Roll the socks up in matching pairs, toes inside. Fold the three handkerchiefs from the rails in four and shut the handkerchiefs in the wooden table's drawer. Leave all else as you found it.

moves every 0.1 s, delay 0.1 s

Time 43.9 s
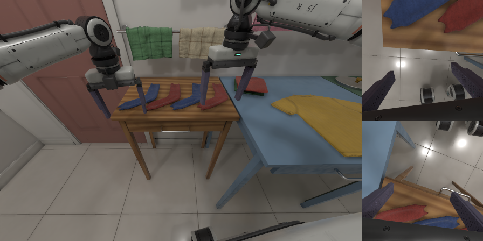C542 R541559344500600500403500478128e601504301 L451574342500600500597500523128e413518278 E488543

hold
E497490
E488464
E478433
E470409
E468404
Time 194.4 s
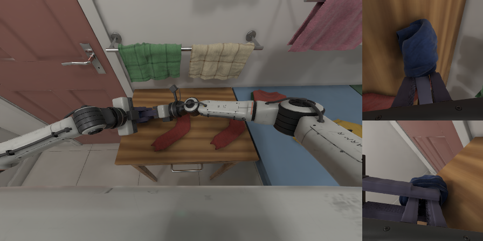C555 R455610336408538513537569562014e581560298 L469609338536569562485438577028e382563255 E500556

hold
R501499500 L500501500
R503499500 L500501501
R504499500 L500502501
R505498499 L500502501500501500500
R505498499 L499502501
R505499500 L499502501
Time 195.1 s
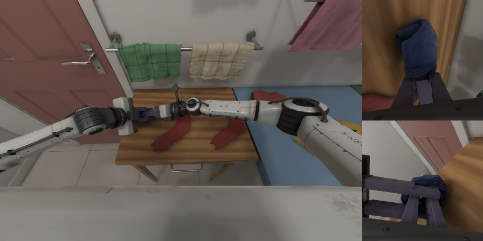C555 R456610335408538513537569562014e583560298 L469610338537569562485438577028e382563255 E500556

R505499500 L500502501501500500500
R506498499 L500502501
R506498499500500501500 L499502501
R506499499 L499502500
R506499499 L500503500
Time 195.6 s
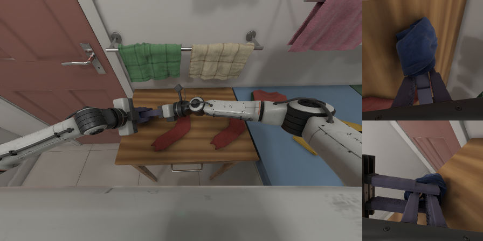C555 R459609335408537513536569562014e586560297 L469611339537569563485438577029e382563254 E500556

R506499499
R506499499 L500502500
R507499499 L500502500
R507499500
R506499499 L500501500
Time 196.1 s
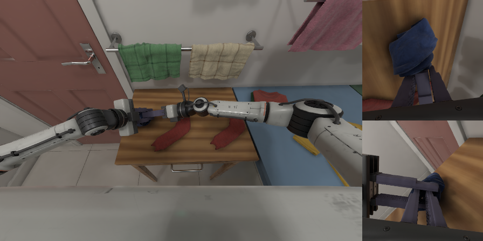C555 R463609335408537513536569562014e589560296 L469612339537569563485438577029e382564254 E500556

R506499499 L500502500
R507498499 L500502500
R509497499
R510496498
R512496498
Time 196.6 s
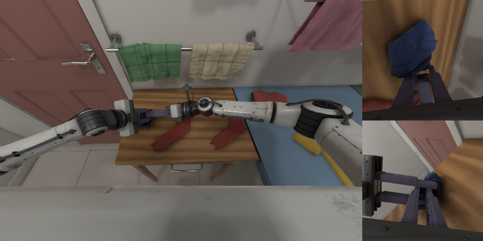C555 R467607334408537513536569562014e593559295 L469613339537569563485438577028e382564254 E500556

R513495498
R513494498
R513494498 L500500500
R513495498
R511496498
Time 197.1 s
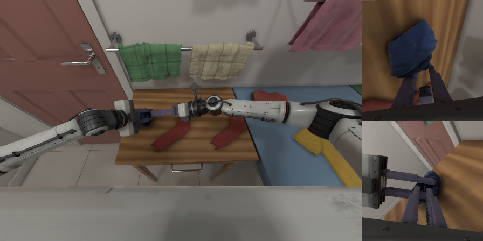C555 R474605333408537513536569562014e600557293 L469613339537569563485438577028e382564254 E500556

R509496499
R507497499
R505498499
hold
hold
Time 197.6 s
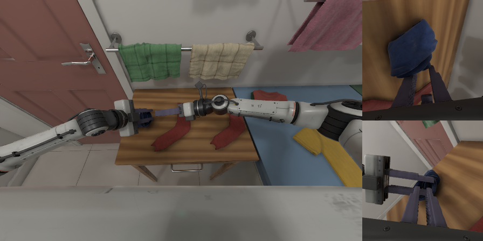C555 R478603333408537513536569562014e604555291 L469613339537569563485438577028e382564254 E500556

hold
L501500500
L502500499
L503498498
L503497497
L503495497
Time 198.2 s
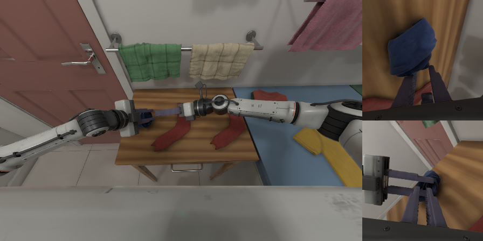C555 R478603333408537513536569562014e604555291 L470612338537569563485438577028e382565254 E500556

L503494496
L502491496
L501489495500500500503
L500485495500500500503
L498482495
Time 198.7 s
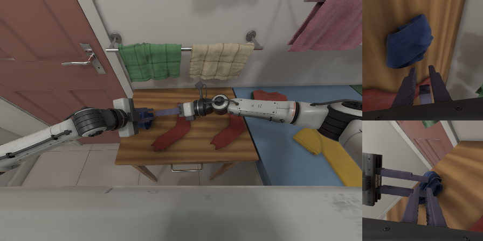C555 R478603333408537513536569562014e604555291 L471608336537569563485438577028e382564254 E500556

L496478495
L495476495
L496477494
L498480494499501501500
L500485493498504503500e499488507
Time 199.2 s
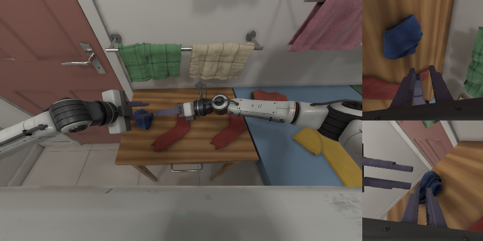C555 R478603333408537513536569562014e604555291 L469596333537569562486438577031e379558254 E500556

L501490492497506506504e501489511
L502492491495508508500
L503493489494510509506
L503493488494511510500
L503493488494511510508
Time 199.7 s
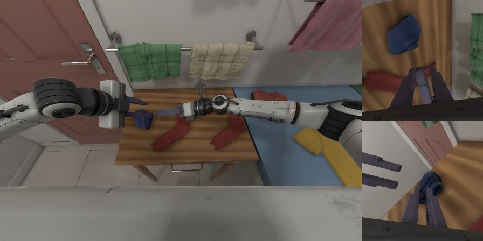C555 R478603333408537513536569562014e604555291 L470590328535578551505444582037e380553260 E500556

L504493488494510509500
L505494487495510509500
L505495486495510509500
L505495485494510510503
L506496484494510510500
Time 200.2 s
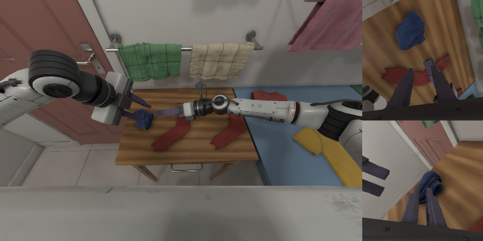C555 R478603333408537513536569562014e604555291 L472586320529589536530456584042e385551270 E500556

L507496484495510509500
L508497484495510509500
L508498484494509509503
L509499485495509509500
L508499486496508507500e517487517
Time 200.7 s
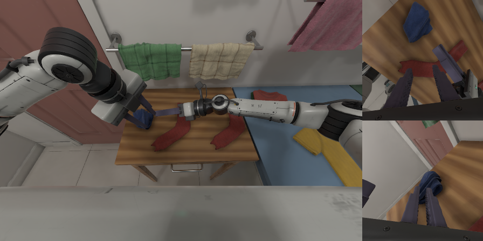C555 R478603333408537513536569562014e604555291 L477585311518596522552472580045e395548283 E500556

L505500490496505505500e509486511
L503500494497503503500e506489507
L502500496499502502500
hold
hold
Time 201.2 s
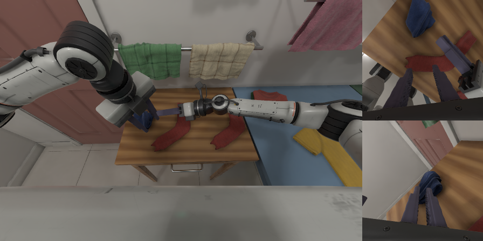C555 R478603333408537513536569562014e604555291 L479585307512598516560480577045e400543289 E500556

hold
R507500501500499498500 L505500500
R515501501501497496503 L510501500499501500500
R525501502503495495500 L516501501498502500500
R532502502503494493505 L521501501498502500500e516495512
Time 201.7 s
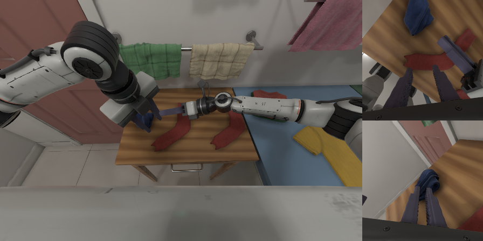C555 R483603333409540510537567564014e606553291 L482585307512598515561480577045e402543290 E500556

R539502503504493491500 L527502500497503500500e521495514
R543502503504491489503 L530503500497504499500e526498514
R545503504504491488500 L530504500497504499500
R543503504505491488500 L529504500497503500500
R541503504505491489500 L528505500497503500500
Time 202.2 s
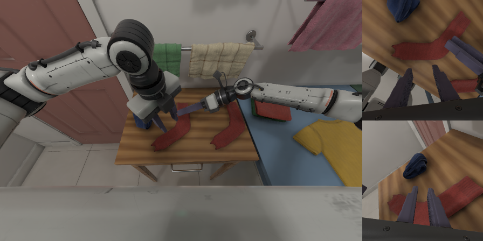C555 R505604335417556502538554575022e615545287 L497586308513599509566485574045e415542297 E500556

R541503505504491489505e507483497 L528507500497503500500
R539503505504491488500 L527508500497503499500
R537502505505491488500 L526508500497504499500
R536503504505491489500 L525509500497504499500
R535502505504491489505 L525509500497503500500
